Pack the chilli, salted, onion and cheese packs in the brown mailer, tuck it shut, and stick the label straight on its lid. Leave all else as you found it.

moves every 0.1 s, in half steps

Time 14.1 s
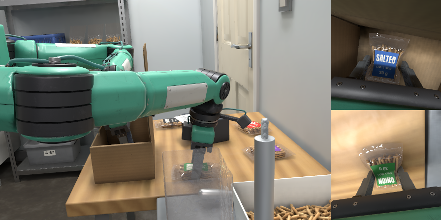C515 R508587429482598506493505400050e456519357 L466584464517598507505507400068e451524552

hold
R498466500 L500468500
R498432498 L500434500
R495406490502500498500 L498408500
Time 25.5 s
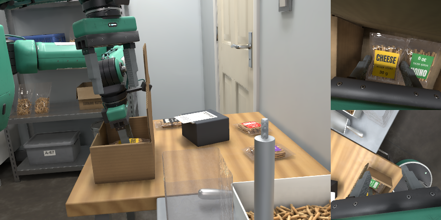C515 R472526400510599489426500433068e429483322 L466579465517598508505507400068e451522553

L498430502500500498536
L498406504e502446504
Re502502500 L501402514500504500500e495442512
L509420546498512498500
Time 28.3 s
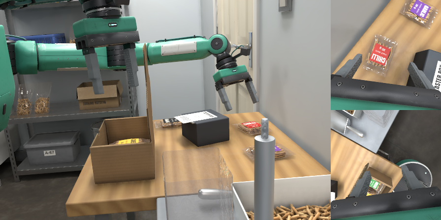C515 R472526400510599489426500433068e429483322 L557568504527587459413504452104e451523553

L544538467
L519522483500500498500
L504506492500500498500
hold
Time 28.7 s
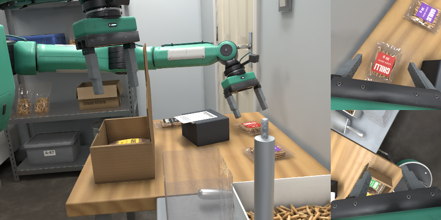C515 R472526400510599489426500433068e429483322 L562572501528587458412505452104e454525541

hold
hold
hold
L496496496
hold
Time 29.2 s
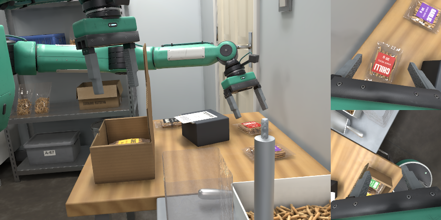C515 R472526400510599489426500433068e429483322 L562572501528587458412505452104e454525541

hold
L496498500
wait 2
L492524502498500500500
L488550505
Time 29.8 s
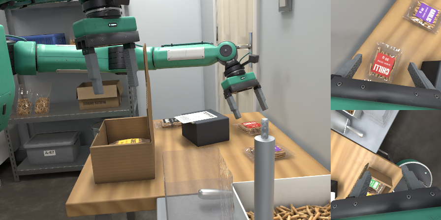C515 R472526400510599489426500433068e429483322 L561574501528586458412505452104e454526542

L490558505
L494546500
L496526498
L496508500
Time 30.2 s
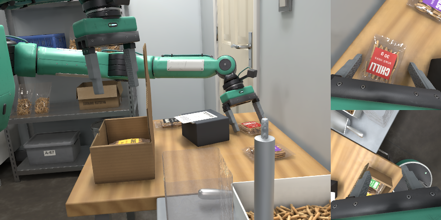C515 R472526400510599489426500433068e429483322 L560584501528586458412505452104e453532542

hold
L496498502500500500460
L498498500500502500460
L498496500500502500460
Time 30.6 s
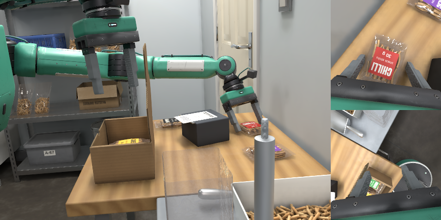C515 R472526400510599489426500433068e429483322 L560584501527586457412505453080e453532541

L496496500500500500470
hold
L496498500500500500497
hold
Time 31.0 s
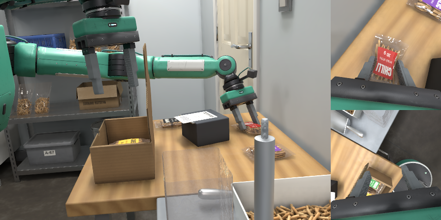C515 R472526400510599489426500433068e429483322 L560584501527586457412505453048e453532541

hold
hold
hold
L498464500e504476496
L494428502500498500503
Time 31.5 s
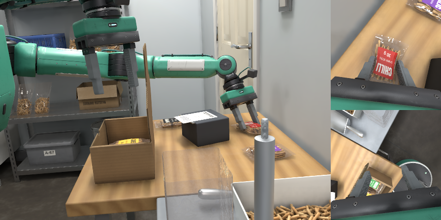C515 R472526400510599489426500433068e429483322 L560584501527586457412504453048e454530541

L472406508500494502500
L447410513500490504500
L429418520502488504497
L417424521502486506500e463464588
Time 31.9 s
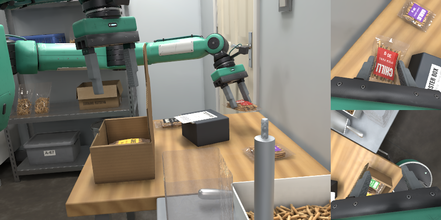C515 R472526400510599489426500433068e429483322 L552563503529587460415504447050e448523557

L411430521502484508500
L409432521502484508500
L407434522500482508500
L405436520500482508500
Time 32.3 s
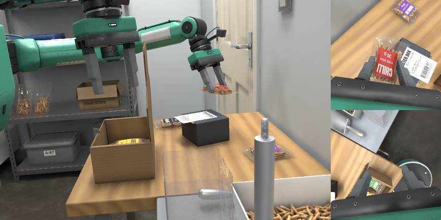C515 R472526400509599489426500433068e429483322 L533549507530589465423501437048e438516574

L403436518500482506500
L401440514498482506500e457472551
L400442510496482506500e457472547
L398444506496482506500e458476541
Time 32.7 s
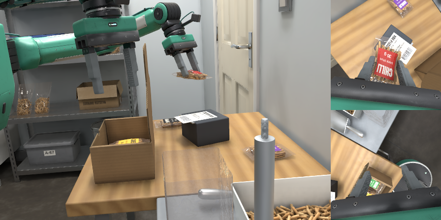C515 R472526400510599489426500433068e429482322 L513536510531590469432498426048e428510586

L398448502496482504500e456478539
L398454496496480502500
L395460482494480504500
L394470468494478506500
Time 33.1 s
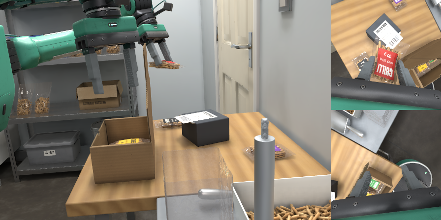C515 R472526400509599489426500433068e429483322 L494528509534589471442495418048e418506594

L399484452492476506500
L404496440492476506500
L414510427492478508500e525486479
L423520418494478508500e542484463
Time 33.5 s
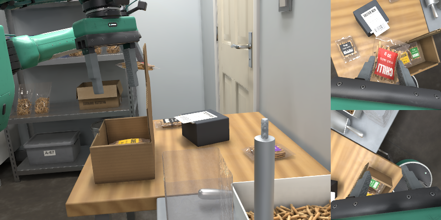C515 R472526400510599489426500433068e429483322 L472526496536589472460488409048e419503593

L437530410494476508500e559486444
L448536407496472506500e570486430
L466540406500470504500e579484411
L478546403502470502500e584490393
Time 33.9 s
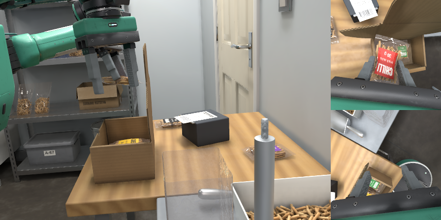C515 R472526400510599489426500433068e429483322 L462534476537590478479485403048e433499579

L494550406504470502500e579496379
L507552407508468500500e575500371
L515556409510466499500e564500368
L515556415508468500500
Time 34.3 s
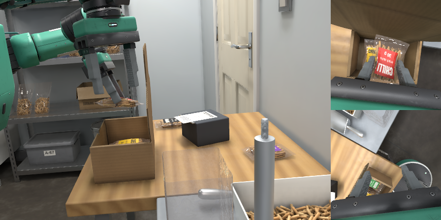C515 R472526400510599489426500433068e429483322 L464545456541591492503490401048e450498552

L512550433506476500500
L509542453504482500500
L505524478502490500500
L500508494
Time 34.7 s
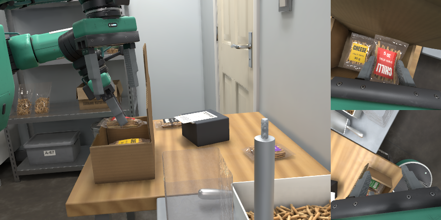C515 R472526400510599489426500433068e429483322 L467554445541591501517494402048e456501536

hold
hold
hold
hold
L498498504
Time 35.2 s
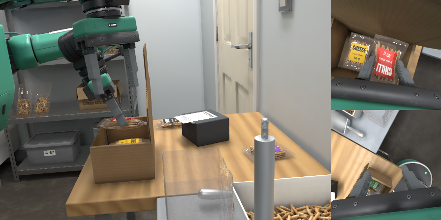C515 R472526400510599489426500433068e429483322 L467554445541591501517494402048e456501536

L500498506
hold
L498498502
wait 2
L498532502500500498500
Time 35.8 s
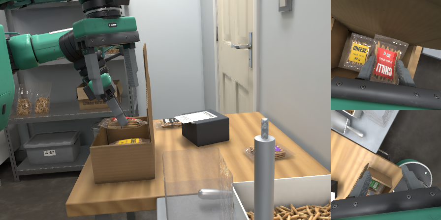C515 R472526400510599489426500433068e429483322 L467554445541591501517494402048e455501536

L498566502500502498500
L496584502e504546496
L496580502e504542496
Re502502500 L496564502
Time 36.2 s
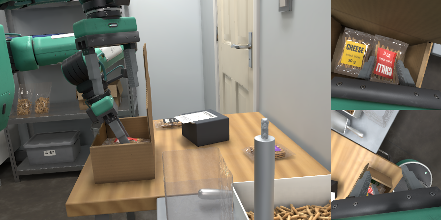C515 R472526400509599489426500433068e429482322 L467570445541591501516494401048e456510536

L498546502500500500520e502530498
L498526502e500516498
hold
hold
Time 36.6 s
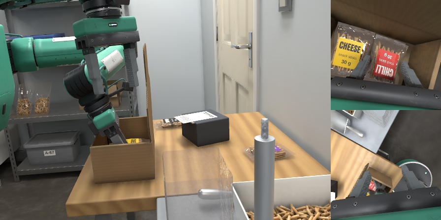C515 R472526400510599489426500433068e429483322 L467577445541591501516494401068e456514535

hold
L498500502
hold
hold
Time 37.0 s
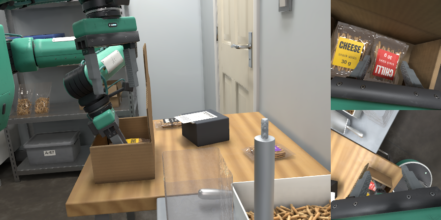C515 R472526400510599489426500433068e429483322 L467577445541591501516494401068e456514535

hold
R505498510504512502500 L498466502
R511500519506522504500 L498430502
R516500527508530506500 L498406502500502500500e496446508
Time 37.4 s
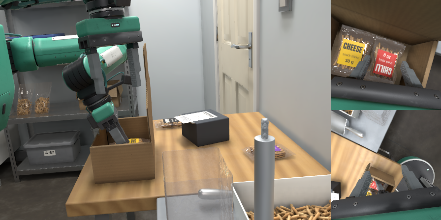C515 R473527401507599491421500439068e430483323 L467570445541591501516494401068e456510536

R518500531508534506500 L498402504500508500500e493440512
R520500533510536505500 L496420506500520504500
R520500533512538505472 L495444512502530506500
R522498533512538503500 L495464516504534508500
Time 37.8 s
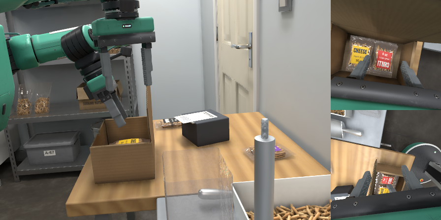C515 R477527408501600497408500462060e434483327 L466554447539592496503495400068e454501540

R522500533512536503500 L495472516504536508500
R520500531512534501500 L495472520504536508500
R520500529510534501500e511498513 L495468524502536508500
R515498523508528500500 L494462532502536508500
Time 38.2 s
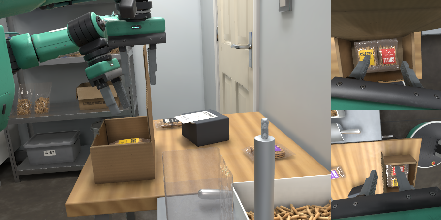C515 R482528414499600506401500488040e437483331 L465547451531594490476497403068e451499549

R511498517506518500500 L494458540504536508500
R505498510504508500500 L495452548504536508500
L495448554505536510472
L497450558505536510500
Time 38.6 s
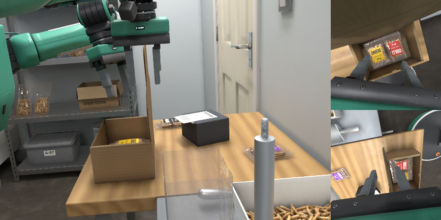C515 R484527417499600509400500496040e437483332 L464538460522596485452498413062e446497560

L503454556506536508500
L507462552508536506500e478492537
L511468547508536506500e482492529
L513476545508536504500
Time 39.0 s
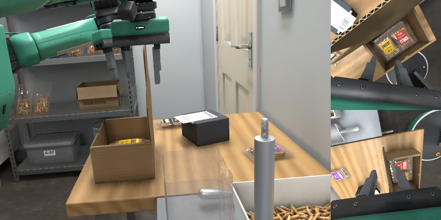C515 R484527417500600509400500496040e437483332 L465530472513598486430499429040e441496568

L517482543508536504500
L521486543510536503500
L520490539510536501500
L522492537510536501500
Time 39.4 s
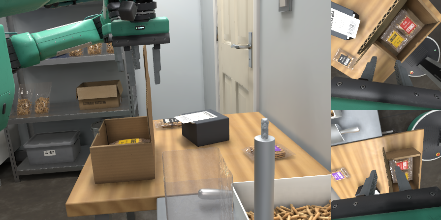C515 R484527417499600509400500496040e437483332 L469527481507599489413500450040e439496572

L526494537508536502500
L528496536508536502500
L530500536510536501500
L532500532510534501500e500498500
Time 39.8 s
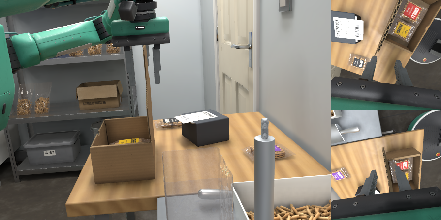C515 R484527417500600509400500496040e437483332 L475526489502600495403501475040e438498573

L532502528508534502500e498486498
L523502523506526502500e496482500
L515502517506518500500e498486498
L509498510e500492498
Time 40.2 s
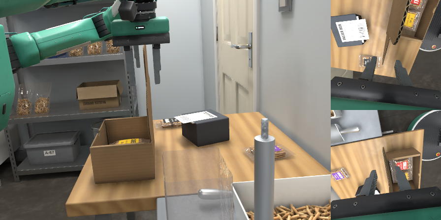C515 R484527417500600509400500496040e437483332 L481527494500600499400500494040e437495573

Le502496496
L498498500500500500500
hold
hold
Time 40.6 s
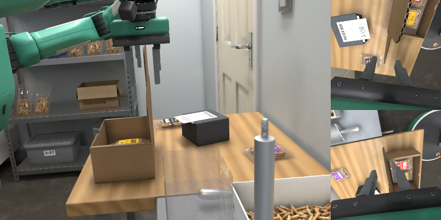C515 R484527417499600509400500496040e437483332 L481527494500600500400500495040e437494573

R500498500 L500498500 B499500500
R502498500 L504498500 B497500500
R506498500 L508498500 B495499500
R510498499 L510498499 B494499501
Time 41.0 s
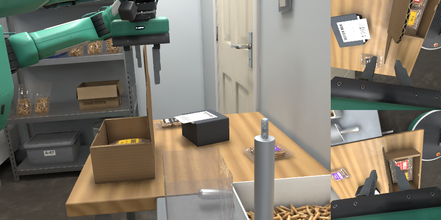C515 R484527416499600509400500496040e437483332 L482527494500600500400500496040e436494572

R514498499500502500500 L514498499 B492499501
R516500501 L518500501 B490500501
R518498501 L520500501500502500500 B489499501
R522496501 L522498501 B488499501
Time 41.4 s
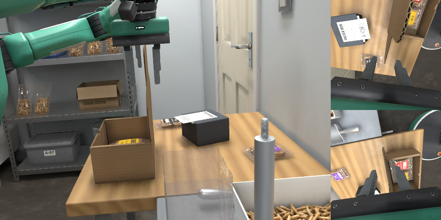C515 R484527417499600509400500496040e434483333 L482527495500600500400500496040e433494571

R526498500 L526498498 B486499501
R526500500 L528498498 B485499501
R526498500 L528496500500500498500 B484499502
R528498500 L530498500 B484499502
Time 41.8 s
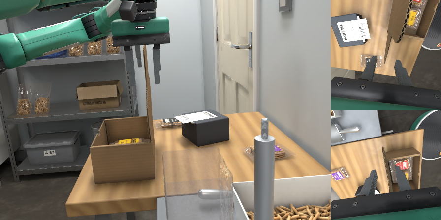C515 R484528417499600509400499496040e431484336 L481527495500600500400500495040e429495568

R530498500 L530500500 B483499501
R530496500500502498500 L530498500 B484498501
R528498500 L530498500 B484498502
R528498500 L530498500e509492481 B484499502
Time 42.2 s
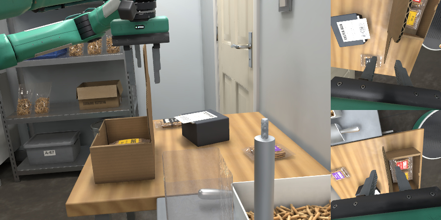C515 R484527417500600509400500496040e427484339 L481527495500600500400500495040e423495564

R528500500 L528498500e509494481 B484499501
R524498501 L526496500 B485499501
R522498501 L526498498500502500500 B486499501
R522498499 L524500499 B488499501
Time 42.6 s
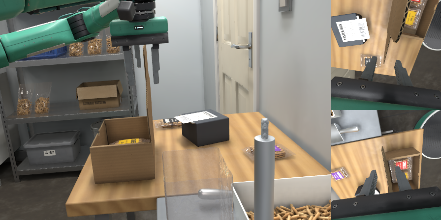C515 R483528417499600509400500496040e423485342 L481527495500600500400500495040e419494560

R520498499e507496516 L520498501 B489499501
R516498501 L516498501500500498500 B491499501
R512496501 L512498501 B492499501
R508498500 L508498500 B494500501
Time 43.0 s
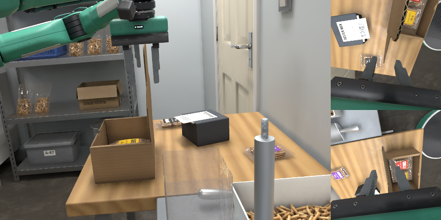C515 R483527417500600509400500495040e420484345 L481527495500600500400500496040e415494558

R506500500 L506498500 B496500500
L502498500 B498500500
R500498500
L498498500
hold
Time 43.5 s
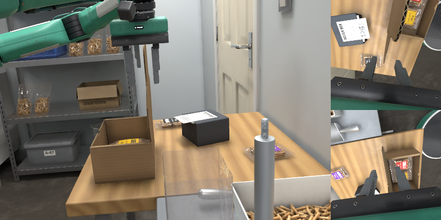C515 R483528417500600509400500495040e419484345 L481527495501600500400500495040e414494557

hold
hold
R500516496 L500516496
R500534494 L500534494
R502548494 L500544496500502502500
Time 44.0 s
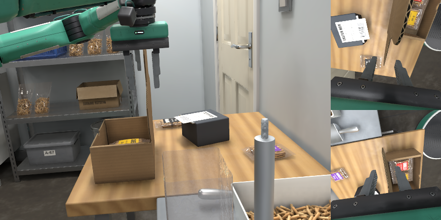C515 R483531417500600509400500495040e419486344 L481530494501600500400501495040e415496557

R500546498 L498544498
R498540500 L498538500500500500500
R496530500 L498530500
R498518500 L496514500
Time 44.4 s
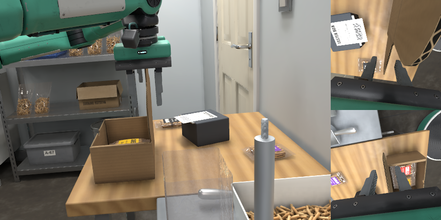C515 R484540416500600509400500495040e420490343 L481539494500600500400500496040e415500558

R498504500 L496504500
hold
R496496500500502500460 L498498500500500500460
hold
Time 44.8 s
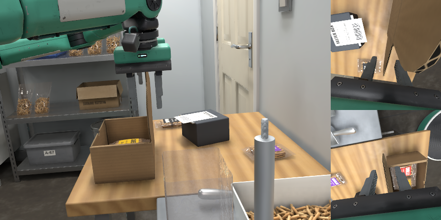C515 R484541416500600509400500496034e420491343 L481540494500600500400500496039e415501558

R498498500
hold
L496498500500498500500
R492498500500510500500 L492498500500488500500
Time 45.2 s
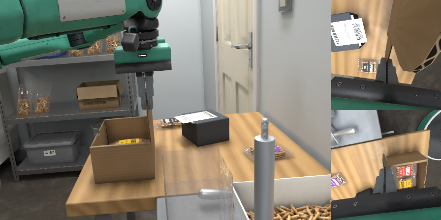C515 R484541416500600509400500496002e420491343 L481540494500600500400500495002e415501558

R486498501500524500500 L486498499500476500500
R482498501500534500500 L482498499500466500500e498492502
R480500503500538500500 L480498497500462500500e498492502
R480500503500538500500 L480498495500462502500
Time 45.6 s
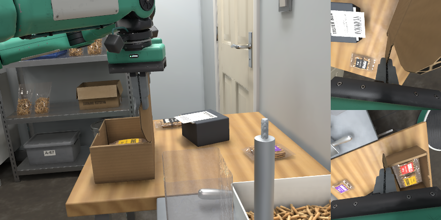C515 R481541416501600509401500514002e419490341 L479540494501600500403500477002e414500560

R480500505500538500500 L482498495500462502500
R482500507500538500500 L482498493500462502500
R482500507500540502500e498488502 L482498493500460502500
R483500509500540502500 L481498491500460502500
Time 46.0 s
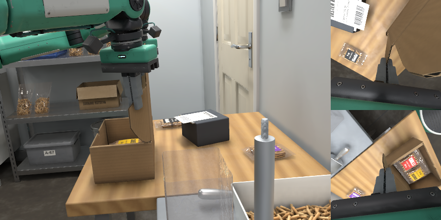C515 R477541418504600508411500545002e417487339 L475539492500600500415500448002e413500561

R483500511500538500500 L483498489500460502500
R485500511498538500500 L483498489500462500500
R485500511500538500500 L485498487500462502500
R485500513500540502500 L485498487500462502500
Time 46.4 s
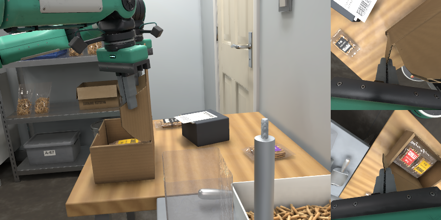C515 R474541420506600507425500566002e417485340 L472539490501600500430501428002e413499561

R487500513500540502500 L485498485500462502500
R487500515500538500500 L487498485500460502500e503490490
R489500515498538500500 L489498483500460502500e503492490
R489500517500538500500 L489498483500462502500e504498492
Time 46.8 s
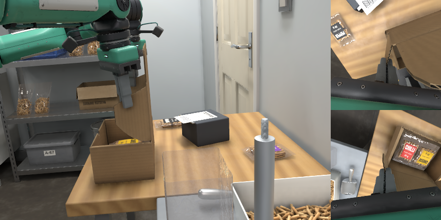C515 R472541423508600504450500586002e417483342 L470539487501600500457501410002e414498560

R491500517500538500500 L491498483500462500500e505500490
R491502517500538500500 L491500483500462500500e505496488
R491502517500538498500 L491500483498462498500e505500490
R489504517502538494500 L489502481498462494500e504500494
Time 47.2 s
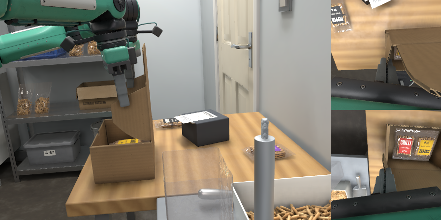C515 R470541426510599502476500597002e417480344 L468540483502600500485501401002e414497558

R487506515501536490500 L487504481497464490500
R483510513503534484500 L483508483497468484500
R481514511503528478500 L479512485497474478500
R476520507502520472500 L475516489496482472500
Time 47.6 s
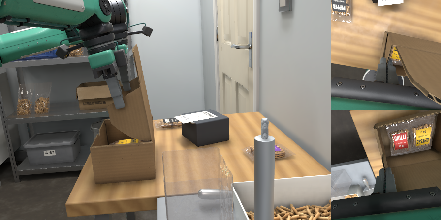C515 R467543429523597501500499600002e416477344 L465541480514599501509500400002e413496560

R474524504502514468500 L474520494496488468500
R474528500502506466500 L474524496498494466500
R476530497500502464500 L474528500498498464500
R478532497498502464500 L476530499500500464500
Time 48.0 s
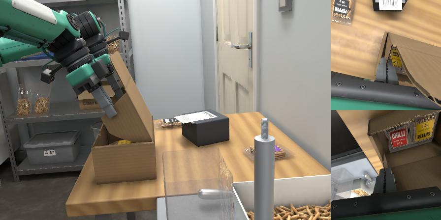C515 R462547430545589501505496600002e414476341 L461546478537593502514497401002e410498566

R480534497498502464500 L478530501500500466500e493512514
R482536497498502464500 L480532501500500466500
R484536495498502464500e519522517 L482534501500500466500
R488536497498502464500e523528523 L484534501500500466500
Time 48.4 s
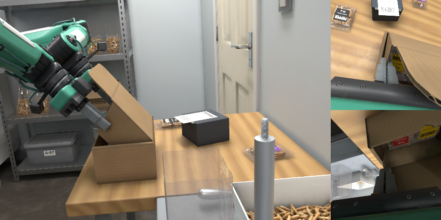C515 R458554430571571503503493600002e416479343 L457553478565576503512494401002e410501567

R490536497498502466500e528536526 L488534501498500468500
R494530496498502472500e525536523 L490528501498500474500
R496522496499502482500 L492520500499500482500
R498512496498502492500
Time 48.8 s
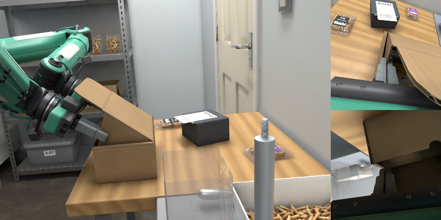C515 R456560430585553504501491600002e421486347 L456559478580560504511492401002e411507566

R498504498498502498500
hold
R500502498
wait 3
R498498500500500500500
